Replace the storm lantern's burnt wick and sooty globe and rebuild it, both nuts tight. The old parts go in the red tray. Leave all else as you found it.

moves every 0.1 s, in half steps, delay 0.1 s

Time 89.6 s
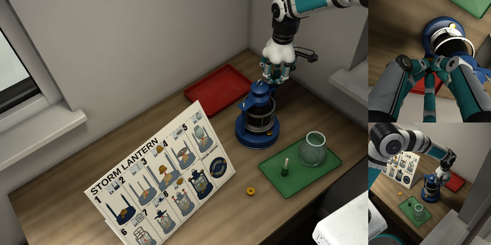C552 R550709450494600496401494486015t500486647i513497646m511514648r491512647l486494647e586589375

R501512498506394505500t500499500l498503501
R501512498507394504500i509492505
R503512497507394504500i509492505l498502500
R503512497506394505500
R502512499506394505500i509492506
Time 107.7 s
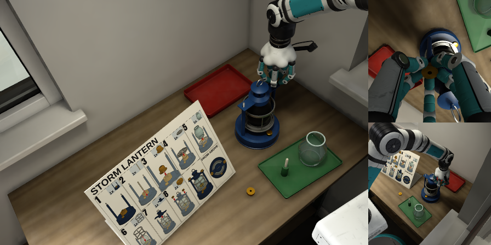C552 R550710450500600500420500440020t500482646i517493647m511515646r489515646l482495646e585589374

R484412494502492499500
R458400491500482500500
R422420489500474500500l511502494
R394460485500468500500
R385512484500464500500
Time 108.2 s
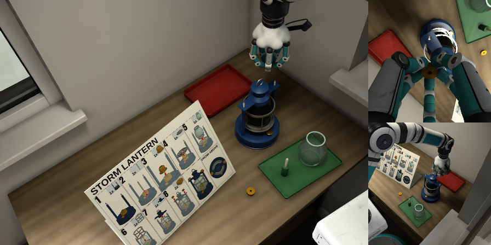C552 R541690449500600500428500431020t500482646i517493647m511515646r489515646l483495646e584584367

R391556484500464500500
R408588485498468501500
R421604488499472502500r509491493
R433612491501482502500
R441618492502492501500
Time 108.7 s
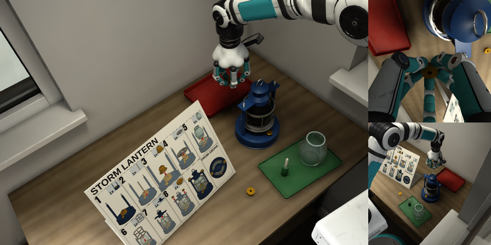C552 R512706445501600499452500412020t500482646i517493647m511515646r489515646l482494646e568596374

R452624493
R458626493
R465628496501500502500
R474628495
R484618496
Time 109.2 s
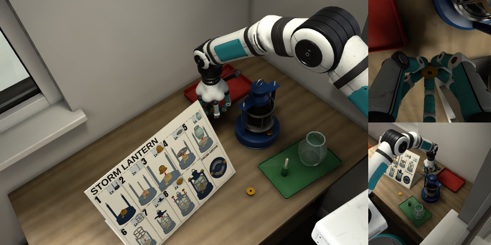C552 R498739443501600500456500410020t500482646i517493647m511515646r489515646l483494646e554618382

R493600498
R500568500
R504540499
R504516501
R504504499501500502500
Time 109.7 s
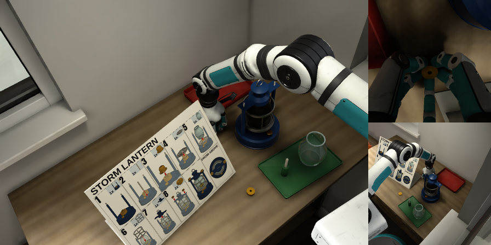C552 R495763443501600500456500410020t500482646i517493647m511515646r489515646l483494646e549635385

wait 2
Rt500504498i494503497m497495497r505496497l506501497
Rt500499500i499500500m500499500r500499500l501500500
Ri501500500m500501500r500501500l499500500
Rt500499500m500501500r500501500
Ri501500500m501501500r500501500l499500500
Rt500499500i501500500m501501500r500501500
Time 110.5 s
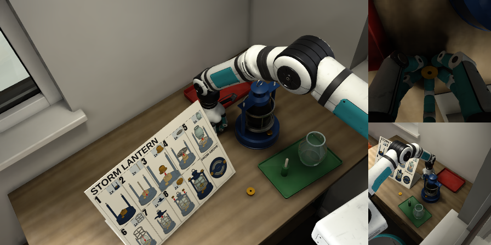C552 R495763443500600500456500410024t500480646i519493647m512516646r488517647l480494647e549635385

Rt500496500i504499500m502503500r498503500l497499500
Rt500497500r498503500
Ri504499500m501501500r498503499l496498499
Ri503499500
R502486499t500498500i506498500m502502500r498503500l496498500
R502464499t500493500i510497500m504506500r496505500l494498500
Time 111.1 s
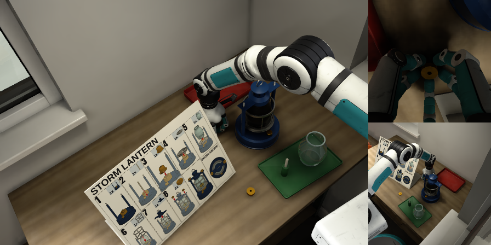C552 R495763443500600500456500410030t500477646i523492646m513518646r485519646l477492646e549635385

R508434506500508500500t500490501i510497501m506509501r495507501l492497501
R515410516500524500500t500488501i510497501m507510501r494509501l490497501
R524394526500544500500t500489500i508498500m507509500r494509500l489497500
R534386530500562500500r496507500l492498500
R539386532500574500500
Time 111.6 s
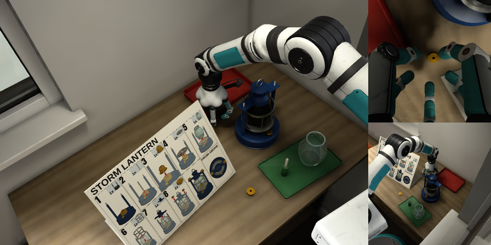C552 R499742447500600500436500423058t500463647i536488647m522530647r478530646l465489646e554622384

R542390529498580501500m501502500
R541396526498582501500i501500500
R544400521499584498500
R546404516499584498500
R551404510500584500500
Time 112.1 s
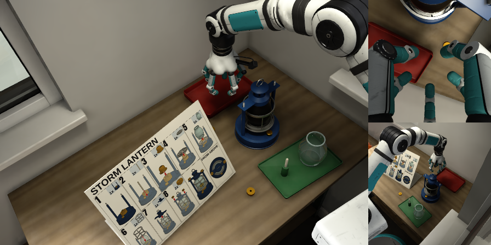C552 R510713454500600501401500490063t500460646i538488646m523532646r477532646l462488646e564606381

R561406501498584501500
R569408488498584501500
R578424467500580500500
R583450442499572498500
R573478435498556499500
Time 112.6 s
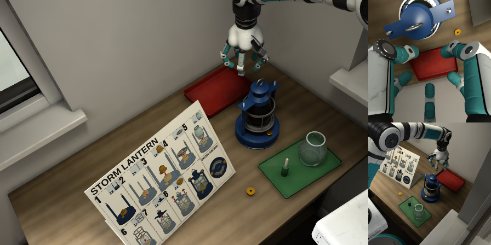C552 R528691450499600501422499563063t500460646i538488646m523532646r477532646l462488646e577590372

R550502444498538501500
R526512461500520500500
R511508482499508498500
hold
hold
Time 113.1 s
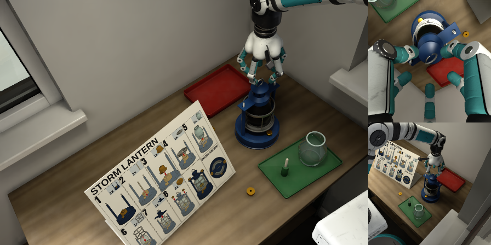C552 R537691439500600500440500580063t500460646i538488646m523532646r477532646l462488646e584581362

hold
hold
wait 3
R504470499
R504442499
R504432499
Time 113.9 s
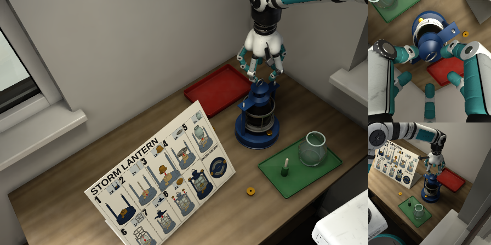C552 R537687440500600500440500580063t500460646i538488646m523532646r477532646l462488646e585580361

R502440499
R502464499
hold
hold
hold
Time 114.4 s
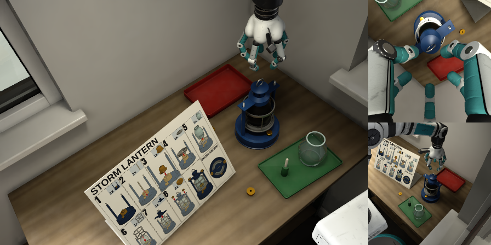C552 R537677439500600500440500580063t500460646i538488646m523532646r477532646l462488646e587578358

hold
R502522499500498500500
R500550500
R500582500500498500500
R500602500501498502500
R501606498
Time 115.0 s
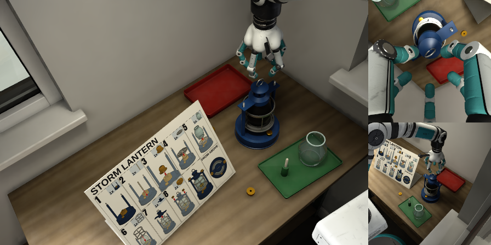C552 R536688440500600500439500579063t500460646i538488646m523532646r477532646l462488646e584581361

R503594497
R504566499
R504540499t500501500i499500500m499499500r500499500l501500500
R504518499t500504500i495501500m497496500r502496500l505501500
Rt500508500i492502500m495493500r505493500l508502500
